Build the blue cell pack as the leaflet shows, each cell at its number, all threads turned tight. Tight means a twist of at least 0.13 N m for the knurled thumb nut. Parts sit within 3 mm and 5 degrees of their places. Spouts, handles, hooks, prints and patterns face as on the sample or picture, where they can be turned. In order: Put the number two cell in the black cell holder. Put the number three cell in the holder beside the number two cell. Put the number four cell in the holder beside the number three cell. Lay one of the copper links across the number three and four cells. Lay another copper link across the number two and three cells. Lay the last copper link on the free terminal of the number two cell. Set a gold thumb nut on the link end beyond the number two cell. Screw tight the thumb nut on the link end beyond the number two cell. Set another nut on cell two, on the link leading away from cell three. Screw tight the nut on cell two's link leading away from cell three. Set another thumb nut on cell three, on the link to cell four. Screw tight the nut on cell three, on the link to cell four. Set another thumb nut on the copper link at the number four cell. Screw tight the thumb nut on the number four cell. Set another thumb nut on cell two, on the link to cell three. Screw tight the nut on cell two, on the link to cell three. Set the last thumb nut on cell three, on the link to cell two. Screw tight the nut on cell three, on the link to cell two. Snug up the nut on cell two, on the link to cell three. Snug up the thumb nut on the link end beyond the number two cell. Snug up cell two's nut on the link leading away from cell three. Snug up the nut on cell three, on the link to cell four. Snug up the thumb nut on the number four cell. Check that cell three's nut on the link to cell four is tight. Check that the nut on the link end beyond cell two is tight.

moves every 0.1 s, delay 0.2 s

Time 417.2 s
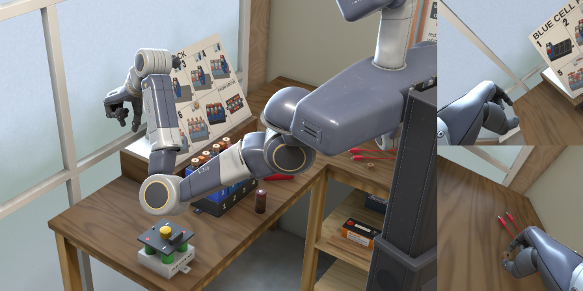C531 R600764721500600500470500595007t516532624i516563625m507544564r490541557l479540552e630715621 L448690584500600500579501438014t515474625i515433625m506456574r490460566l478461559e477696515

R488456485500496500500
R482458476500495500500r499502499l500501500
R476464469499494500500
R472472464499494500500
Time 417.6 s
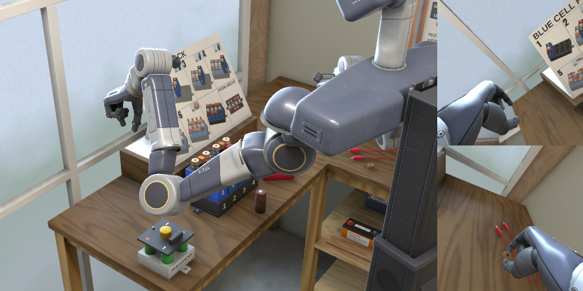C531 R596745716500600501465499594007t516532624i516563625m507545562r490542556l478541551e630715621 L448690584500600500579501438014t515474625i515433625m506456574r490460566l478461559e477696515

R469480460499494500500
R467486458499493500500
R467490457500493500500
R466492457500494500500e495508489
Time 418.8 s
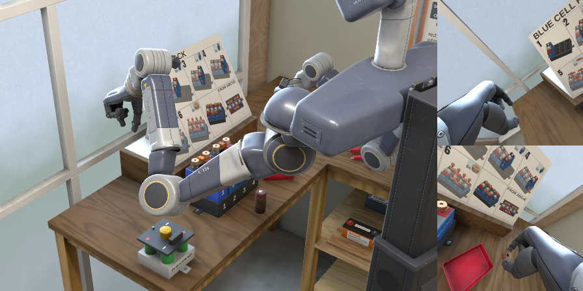C531 R555727664501600500441500581007t516532624i516563625m507545562r489543556l478542551e621724608 L448690584500600500579501438014t515474625i515433625m506456574r490460566l478461559e477696515

R468492458500494500500
R467492458500494500500e483494505
R467492458500494500500e482492506
R468492458499493500500
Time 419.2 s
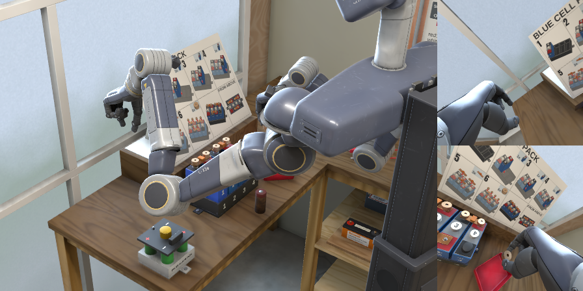C531 R540724645500600500433500575007t516532624i516563625m507545562r489543556l478542551e615724607 L448690584500600500579501438014t515474625i515433625m506456574r490460566l478461559e477696515

R468493458499493500500
R468496458500494501500
R468499458500494501500
R471505462500494500500
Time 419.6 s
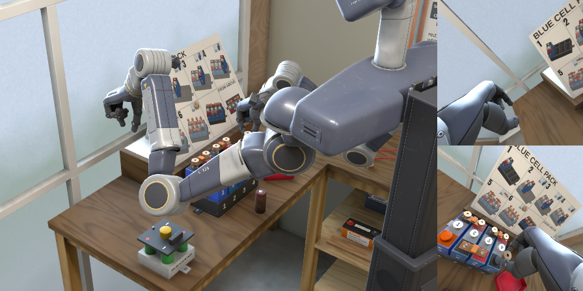C531 R525721627500600500427500568007t516532624i516563625m507545562r489543556l478542551e606720609 L447690584500600500579501438014t515474625i515433625m506456574r490460566l478461559e477696515

R476512469500495500500
R485517479499496501500
R495517490499497501500
R500512498
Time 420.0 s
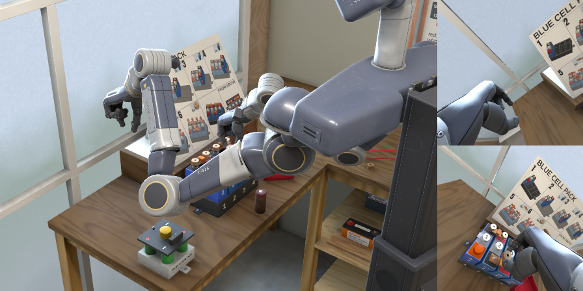C531 R514724613501600500422500562007t516532624i516563625m507545562r489543556l478542551e597718607 L447690584500600500579501438014t515474625i515433625m506456574r490460566l478461559e477696515

hold
hold
hold
hold
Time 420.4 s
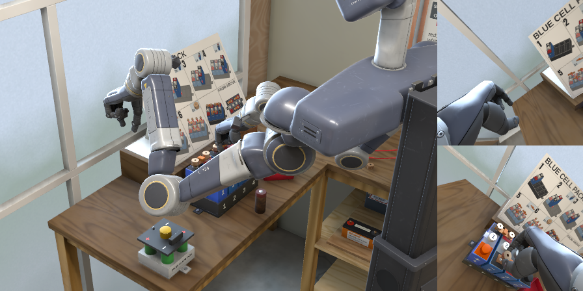C531 R512729611500600499420500560007t516532624i516563625m507545562r489543556l478542551e599720605 L448690584500600500579501438014t515474625i515433625m506456574r490460566l478461559e477696515

hold
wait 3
R502501499
R503503499
R503505500
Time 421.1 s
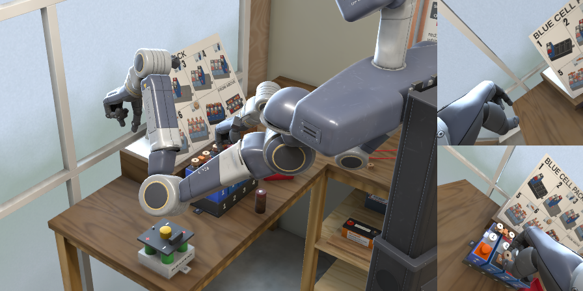C531 R512729611500600499420500560007t516532624i516563625m507545562r489543556l478542551e599720605 L447690584500600500579501438014t515474625i515433625m506456574r490460566l478461559e477696515

R503506500
R503507500
R502507500
R501506500
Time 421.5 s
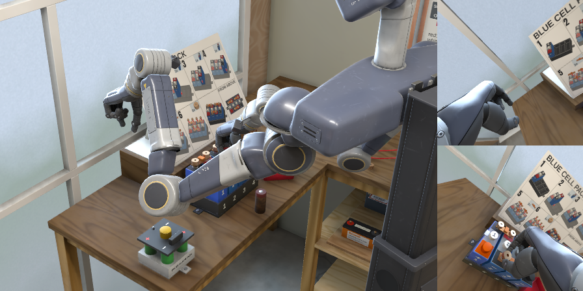C531 R513732610500600499420500560007t516532624i516563625m507545562r489543556l478542551e600721604 L447690584500600500579501438014t515474625i515433625m506456574r490460566l478461559e477696515

R501504500
R502502500
hold
hold
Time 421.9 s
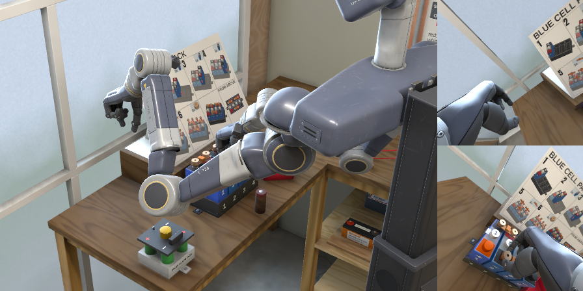C531 R513734611500600499420500560007t516532624i516563625m507545562r489543556l478542551e602722603 L447690584500600500579501438014t515474625i515433625m506456574r490460566l478461559e477696515

Rt501506498i501494498m500500501r500500501l500500501
Rt500496500i500504500m500500502r500499502
Rt498495500i501505500m500500503l500499502
Rt493497500i506503500r500499502l501499502
Rt489501500i511498500m500500503r500500502l501499502
Rt487506500i513494500r500500502
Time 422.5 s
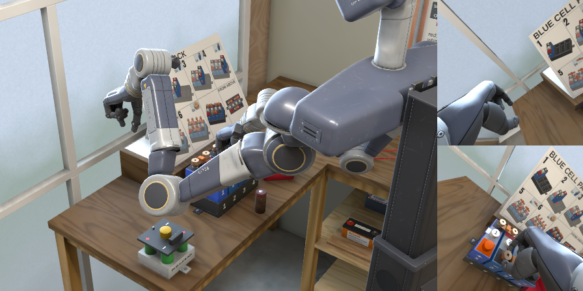C531 R513734611500600499420500560012t515529624i516567625m507545565r490542558l478541552e602722603 L447690584500600500579501438014t515474625i515433625m506456574r490460566l478461559e477696515

Rt491507500i509493500l500500502
Rt499509500i502492499m500500501r500500501
Rt506511499i495489498r500500501
Rt510513498i493487496m500499501
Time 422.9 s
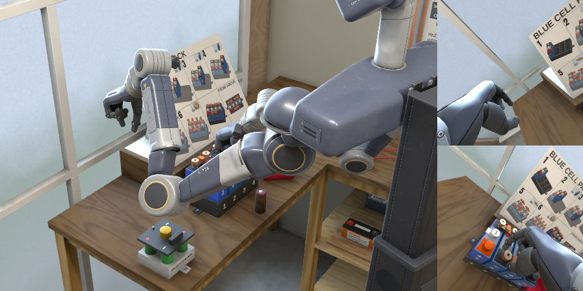C531 R513734611500600499420500560005t502533624i530561625m507545567r490542560l478541555e602723603 L447690584500600500579501438014t515474625i515433625m506456574r490460566l478461559e477696515

Rt510508499i495491497r500500501
Ri495492497m500500501
Rt510507498i495492497
Rt510508497i494491496
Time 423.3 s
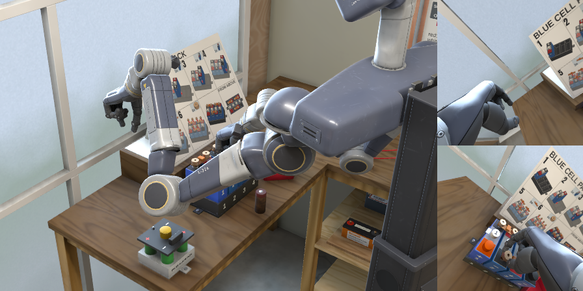C531 R513734611500600499420500560000t506537624i527558625m507544568r490542561l478541555e602722603 L447690584500600500579501438014t515474625i515433625m506456574r490460566l478461559e477696515

Rt510509496i494491496
Rt509510496i494490496l501500501
Rt509511496i495489496
Rt508512496
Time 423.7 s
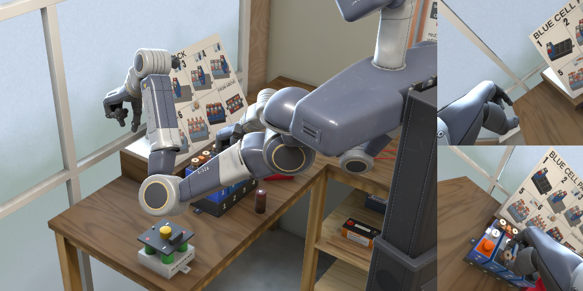C531 R513734611500600499420500560004t510534625i523561626m506545569r490542561l478541555e602722603 L447690584500600500579501438014t515474625i515433625m506456574r490460566l478461559e477696515

hold
Rt501499500i498502500
Rt500496500i498505500m500500501
Rt499495500i498505500
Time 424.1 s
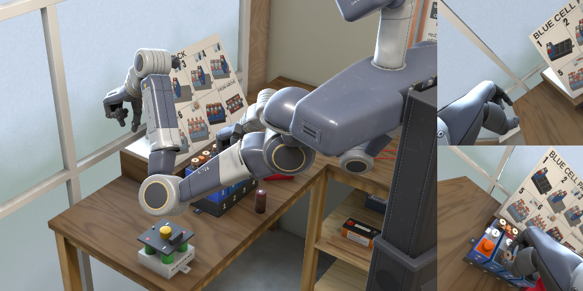C531 R513734611500600499420500560006t517532625i516562625m507545569r490542562l478541556e602723603 L447690584500600500579501438014t515474625i515433625m506456574r490460566l478461559e477696515

Rt495497499i503503499
Rt490500500i510500500
Rt486505500i514496500
Rt487507500i512494500
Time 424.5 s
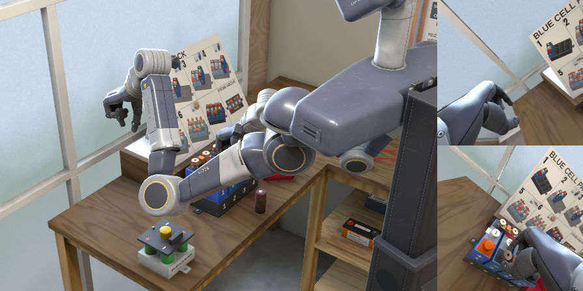C531 R513734611500600499420500560013t515528624i517567625m507545570r490542562l478541556e602723603 L447690584500600500579501438014t515474625i515433625m506456574r490460566l478461559e477696515

Rt494508499i505492499
Rt504510499i498490498
Rt510513498i494487497
Rt511509499i494490498
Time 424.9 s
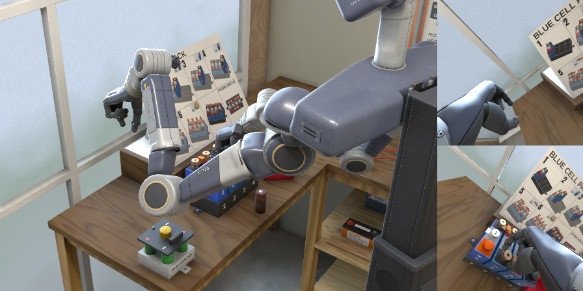C531 R513734611500600499420500560003t501534624i530560625m507545570r490542562l478541556e602722603 L447690584500600500579501438014t515474625i515433625m506456574r490460566l478461559e477696515

Rt509507499
hold
Rt510508498i495491496
Rt510508497i494491496
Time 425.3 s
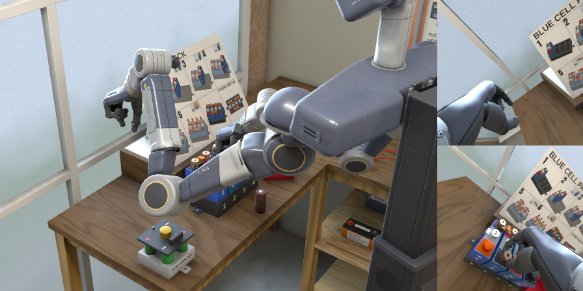C531 R513734611500600499420500560000t506537625i527558626m507545570r490542562l478541556e602722603 L447690584500600500579501438014t515474625i515433625m506456574r490460566l478461559e477696515

Rt511509496i493491495
Rt511510496
Rt510512496i495489496
hold
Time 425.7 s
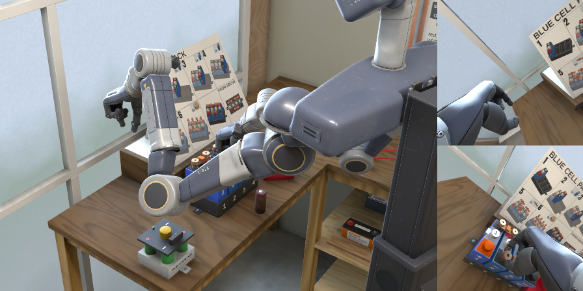C531 R513734611500600499420500560005t510533625i521561626m507545570r490542562l478541556e602722603 L447690584500600500579501438014t515474625i515433625m506456574r490460566l478461559e477696515

Rt504500499i497501500
Rt502497499i498503500
Rt501495500i499505500
R501500499t498496500i501503500
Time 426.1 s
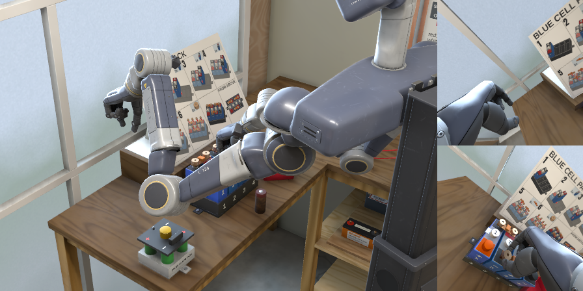C531 R513734611500600499420500560008t516531624i516564626m507545570r490542562l478541556e602723603 L448690584500600500579501438014t515474625i515433625m506456574r490460566l478461559e477696515

Rt492499500i507501500
Rt487503500i512497500
Rt486507500i514494500
Rt491508500i508493500
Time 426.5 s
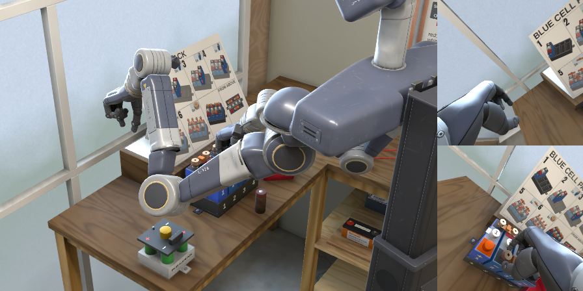C531 R513735610500600499420500560013t512528624i519567626m507545570r490542562l478541556e602723602 L447690584500600500579501438014t515474625i515433625m506456574r490460566l478461559e477696515

Rt500510499i501491498
Rt508512499i495488497
Rt510513498i493487496
Rt510507499i495491497
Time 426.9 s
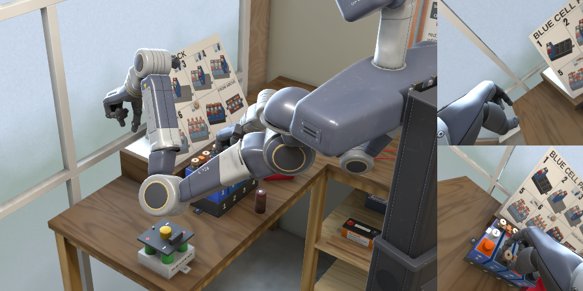C531 R513735610500600499420500560001t503536624i529559625m507545570r490542562l478541556e602723602 L447690584500600500579501438014t515474625i515433625m506456574r490460566l478461559e477696515

Rt510507498i495491496
Ri495491496
Rt510508497i494491496
Rt510510496i493490496
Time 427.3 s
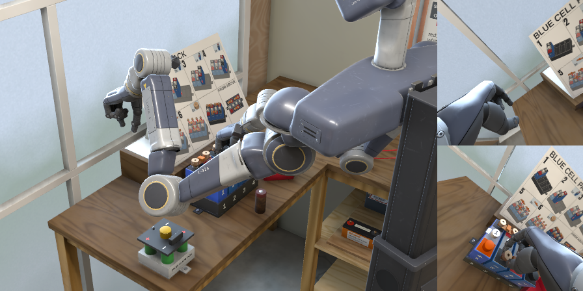C531 R513735610500600499420500560001t506536625i527559625m507545570r490542562l478541556e602723602 L447690584500600500579501438014t515474625i515433625m506456574r490460566l478461559e477696515

Rt510510496
Rt509512496i495488496
Ri497488496
Rt506513495
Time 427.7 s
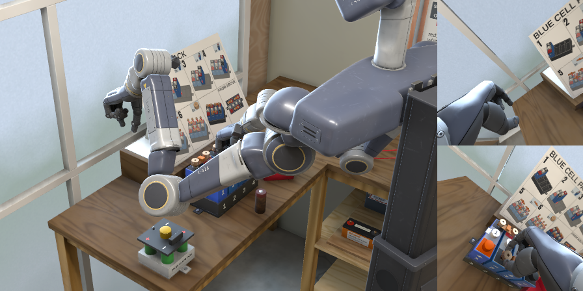C531 R513735611500600499420500560006t514533624i519562626m507545570r490542562l478541556e602723602 L447690584500600500579501438014t515474625i515433625m506456574r490460566l478461559e477696515

Rt501498500i499502500
Rt499495500i499505500
Rt498495500i500505500
Rt494497500i505503500
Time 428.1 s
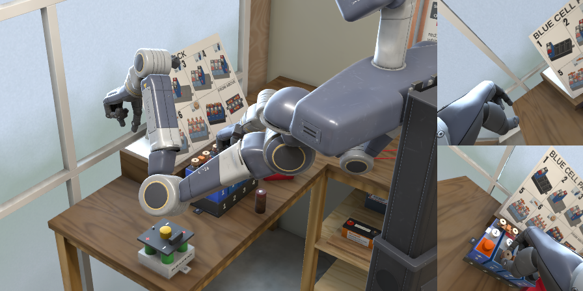C531 R513735611500600499420500560007t518532624i515563626m507545570r490542562l478541556e602723602 L447690584500600500579501438014t515474625i515433625m506456574r490460566l478461559e477696515

Rt488501500i510499500
Rt485505500i513495500
Rt489507499i511493499
Rt496509499i504492499
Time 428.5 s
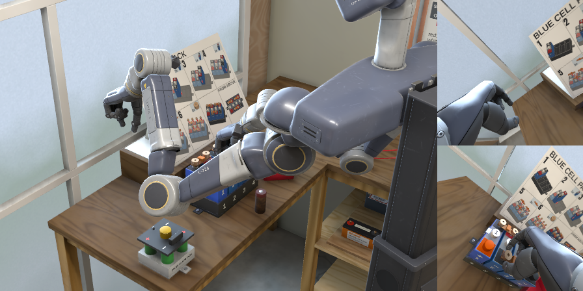C531 R513735610500600499420500560012t509529625i522566626m507545570r490542562l478541556e602723602 L447690584500600500579501438014t515474625i515433625m506456574r490460566l478461559e477696515

Rt505511499i497489498
Rt509513498i493487497
Rt510508499i494491497
hold
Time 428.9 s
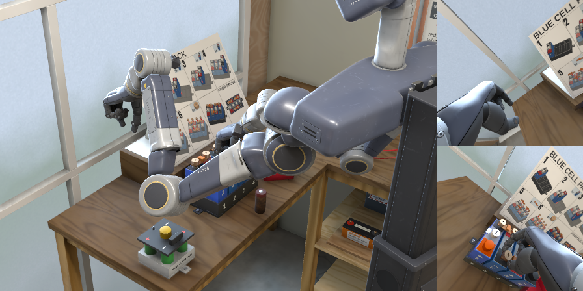C531 R513735610500600499420500560000t504538624i528558625m507545570r490542562l478541556e602723602 L447690584500600500579501438014t515474625i515433625m506456574r490460566l478461559e477696515

Rt510507498
Rt510508497i495491496
Rt511508497
Rt511509497i494490496
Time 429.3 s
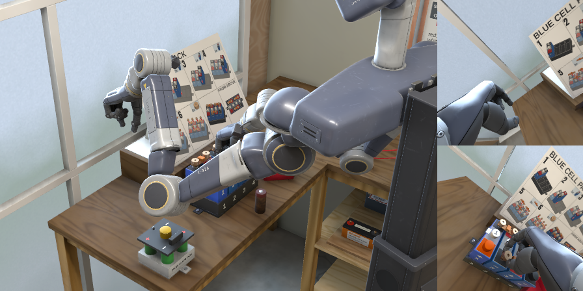C531 R513734610500600499420500560001t507536624i526559625m507545570r490542562l478541556e602723602 L447690584500600500579501438014t515474625i515433625m506456574r490460566l478461559e477696515

Rt510511496i495489496
Rt509512496i495488496
Rt508513495
Rt503499500i497501500
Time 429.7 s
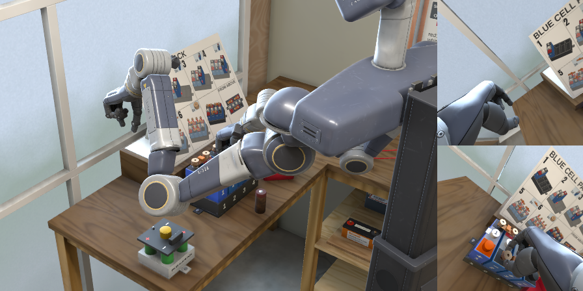C531 R513735611500600499420500560006t513533625i519562626m507545570r490542562l478541556e602723602 L447690584500600500579501438014t515474625i515433625m506456574r490460566l478461559e477696515

Rt502497500i499504500
Rt501495500i500505500
Rt497497499i502503499
Rt491499500i508500500
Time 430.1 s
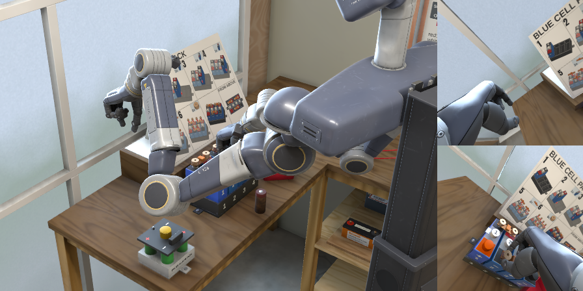C531 R513735611500600499420500560010t517530625i515565626m507545570r490542562l478541556e602723602 L448690584500600500579501438014t515474625i515433625m506456574r490460566l478461559e477696515

Rt486504500i513496500
Rt486507500i513494500
Rt493508499i507493499
Rt501510499i499491498
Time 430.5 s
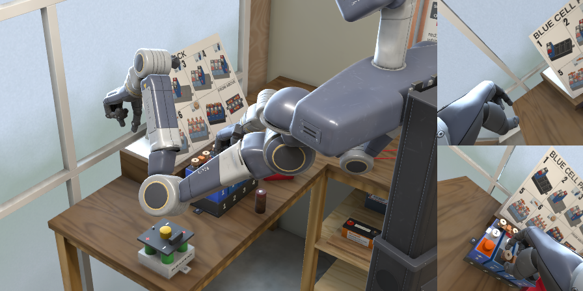C531 R513735610500600499420500560010t506530625i525565626m507545570r490542562l478541556e602723602 L447690584500600500579501438014t515474625i515433625m506456574r490460566l478461559e477696515

Rt508512498i494488497
Rt510513498i494487497
Rt510507499i495491497
Rt510507499i495491497
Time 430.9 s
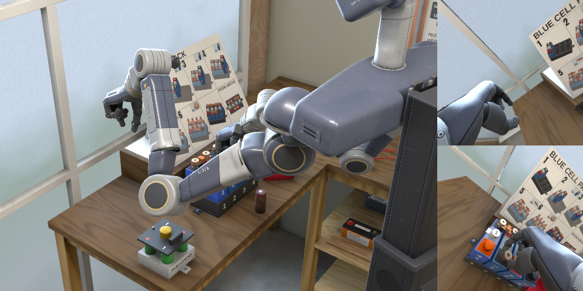C531 R513735610500600499420500560000t504537624i528558625m507545570r490542562l478541556e602723602 L447690584500600500579501438014t515474625i515433625m506456574r490460566l478461559e477696515

Rt510508498i494491496
Rt510509497i494491496
Rt510510496i494490495
Rt510511496i495489496
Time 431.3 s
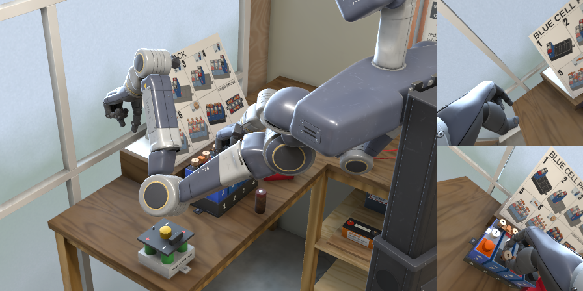C531 R513734611500600499420500560002t507535625i525560626m507545570r490542562l478541556e602723603 L447690584500600500579501438014t515474625i515433625m506456574r490460566l478461559e477696515

Ri496488496
Rt507512495i497488496
hold
Rt501497500i498502500
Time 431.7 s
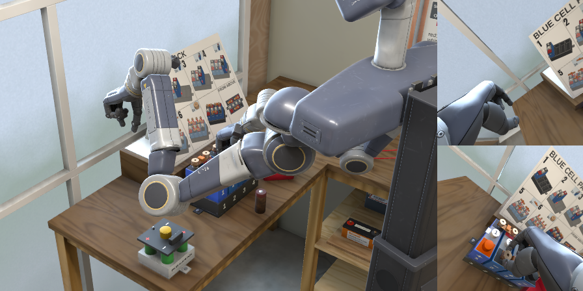C531 R513735611500600499420500560006t515533625i518562626m507545570r490542562l478541556e602723602 L447690584500600500579501438014t515474625i515433625m506456574r490460566l478461559e477696515

Rt500494500i500505500
Rt498495500i501505500
Rt493497500i506503500
Rt487502500i511498500
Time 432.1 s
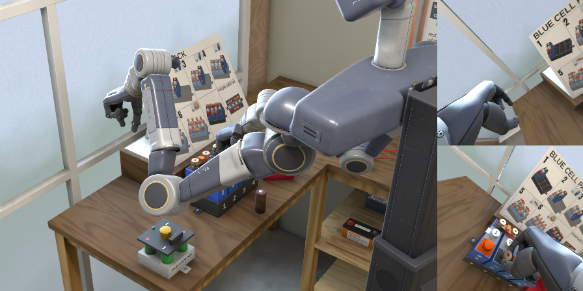C531 R513735611500600499420500560011t517530624i515565625m507545570r490542562l478541556e602723602 L447690584500600500579501438014t515474625i515433625m506456574r490460566l478461559e477696515

Rt485506500i513494500
Rt490508500i510493500
Rt498509499i502491499
Rt507512499i496489498
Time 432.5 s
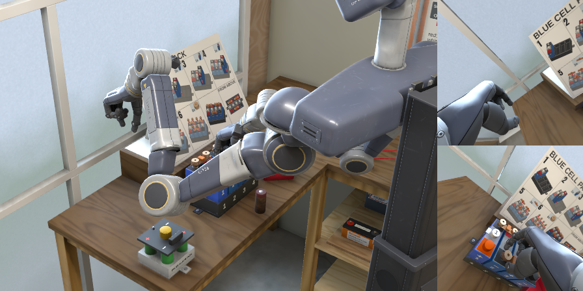C531 R513735610500600499420500560008t503531624i528563626m507545570r490542562l478541556e602723602 L447690584500600500579501438014t515474625i515433625m506456574r490460566l478461559e477696515

Rt510513498i493487496
Rt510507499i495491497
Ri495492497
Rt510507498i495492496
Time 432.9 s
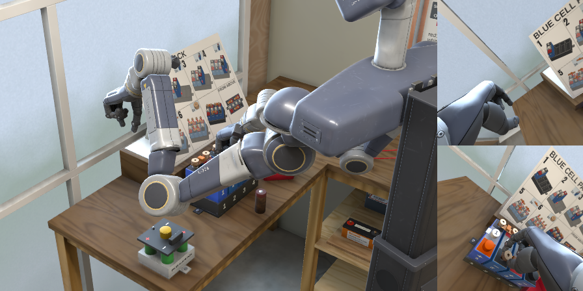C531 R513735610500600499420500560000t505538624i527558625m507545570r490542562l478541556e602723602 L447690584500600500579501438014t515474625i515433625m506456574r490460566l478461559e477696515

Rt510508497i494491496
Rt510509497i494491496
Rt510510496i494490496
Rt510511496i495489496
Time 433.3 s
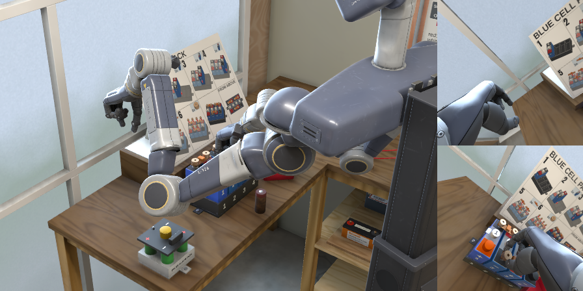C531 R513735610500600499420500560003t508535624i524560626m507545570r490542562l478541556e602723602 L447690584500600500579501438014t515474625i515433625m506456574r490460566l478461559e477696515

Rt509512496
hold
Rt503499500i498501500
Rt501496500i498504500
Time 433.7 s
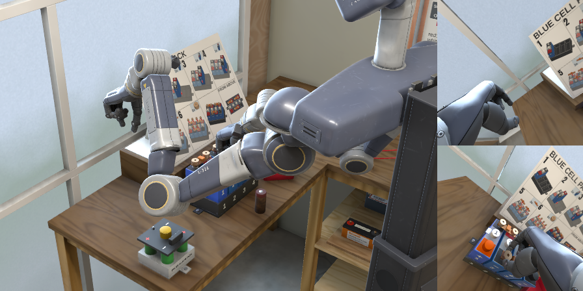C531 R513735611500600499420500560006t515532625i517562626m507545570r490542562l478541556e602723602 L447690584500600500579501438014t515474625i515433625m506456574r490460566l478461559e477696515

Rt501495499i499505499
Rt496497499i503503499
Rt490500500i509500500
Rt485504500i513496500
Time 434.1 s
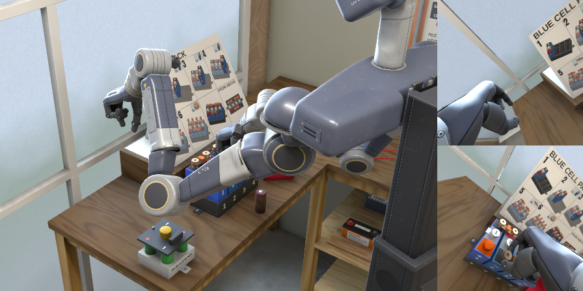C531 R513735610500600499420500560012t517529624i515566625m507545570r490542562l478541556e602723602 L447690584500600500579501438014t515474625i515433625m506456574r490460566l478461559e477696515

Rt487507500i513493500
Rt495508500i506492500
Rt503511499i498490498
Rt509513498i493487497
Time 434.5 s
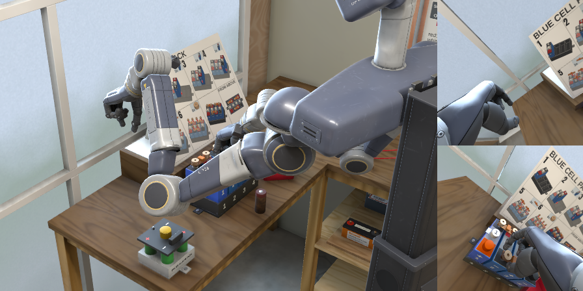C531 R513735611500600499420500560006t502532624i530562625m507545570r490542562l478541556e602723602 L447690584500600500579501438014t515474625i515433625m506456574r490460566l478461559e477696515

Rt511509499i494490497
Ri495491497
Rt510507499i495492497
Rt510507497i494491496
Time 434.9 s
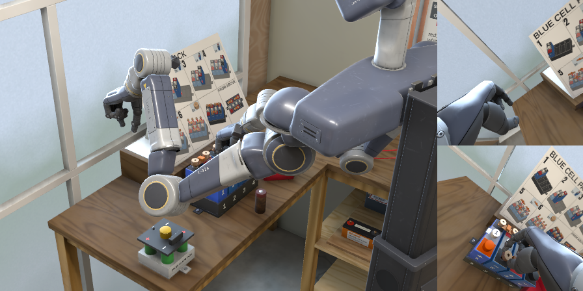C531 R513735610500600499420500560000t505537624i527558625m507545570r490542562l478541556e602723602 L447690584500600500579501438014t515474625i515433625m506456574r490460566l478461559e477696515

Rt511508497i494491496
Rt511509496i494490495
Rt511511496i495489496
Ri496488496
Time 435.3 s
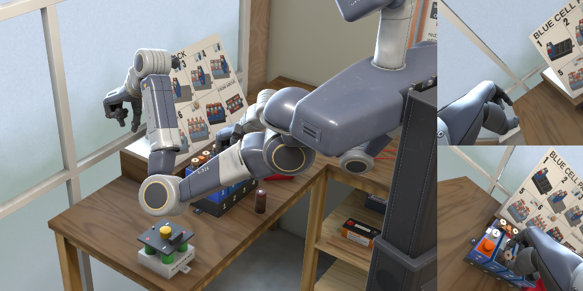C531 R513735610500600499420500560004t509534624i523561626m507545570r490542562l478541556e602723603 L447690584500600500579501438014t515474625i515433625m506456574r490460566l478461559e477696515

Rt508513496
Rt503500500i497500500
Rt502497500i498503500
Rt501495499i498504499
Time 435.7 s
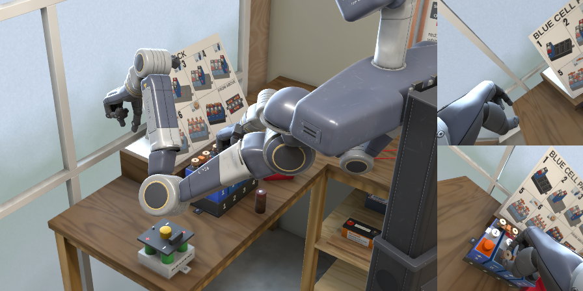C531 R513735611500600499420500560007t515532624i517563626m507545570r490542562l478541556e602723602 L447690584500600500579501438014t515474625i515433625m506456574r490460566l478461559e477696515

R501500499t499496499i502503499
Rt492498500i507501500
Rt487503500i512497500
Rt485507500i513494500
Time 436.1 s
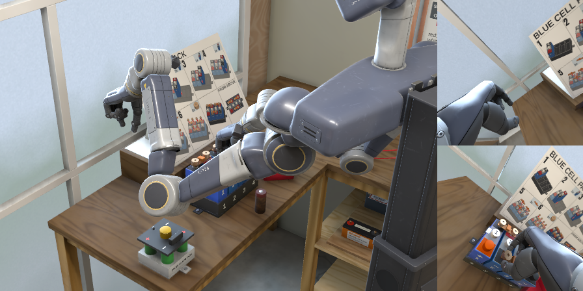C531 R513735610500600499420500560013t516528624i516567625m507545570r490542562l478541556e602723602 L447690584500600500579501438014t515474625i515433625m506456574r490460566l478461559e477696515

Rt491508500i508493500
Rt500510500i501491499
Rt508512499i495488498
Rt511513498i494487496
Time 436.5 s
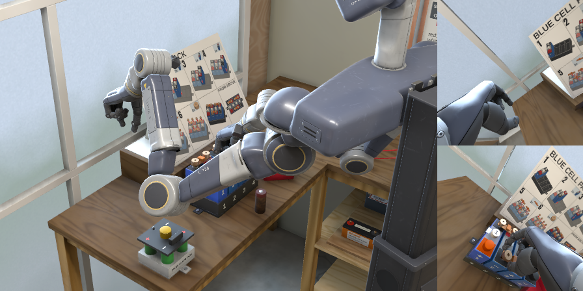C531 R513735610500600499420500560004t501534624i530561625m507545570r490542562l478541556e602723602 L447690584500600500579501438014t515474625i515433625m506456574r490460566l478461559e477696515

Rt510507499i495491497
Rt510507498i495492496
Rt510507498i494492496
Rt510508497i494491496
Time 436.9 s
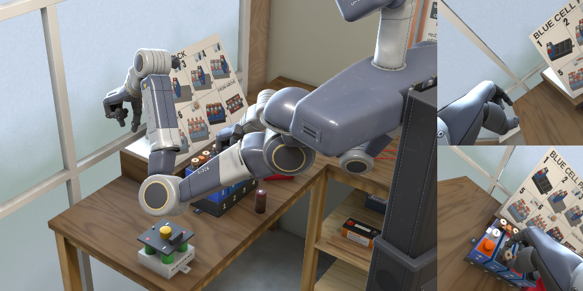C531 R513735610500600499420500560000t505537625i528558625m507545570r490542562l478541556e602723602 L447690584500600500579501438014t515474625i515433625m506456574r490460566l478461559e477696515

Rt510509496i494490496
Rt510511496i495489496
Ri495489496
Rt507513496
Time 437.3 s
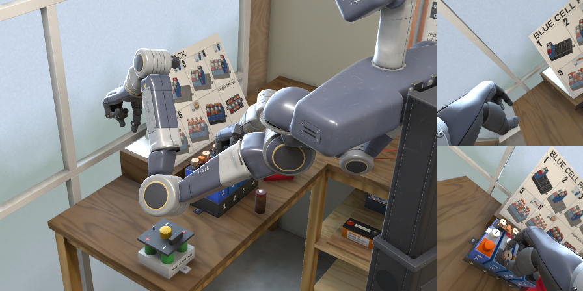C531 R513735611500600499420500560005t511533625i522561626m507545570r490542562l478541556e602723602 L447690584500600500579501438014t515474625i515433625m506456574r490460566l478461559e477696515

Rt506513495
Rt501498499i498502500
Rt500495500i498505500
Rt499495500i500505500
